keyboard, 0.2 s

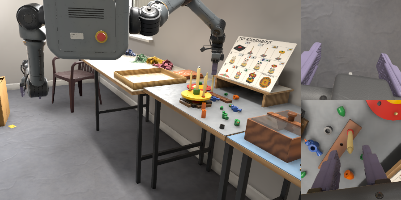R 408 351 1607, 0 100 1, 29 0 96, 38. L -734 546 1608, -13 97 20, 99 11 7, 94. Base. Camera 1300, 1 32 95, 100 -4 0

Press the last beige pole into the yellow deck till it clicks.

R> f29
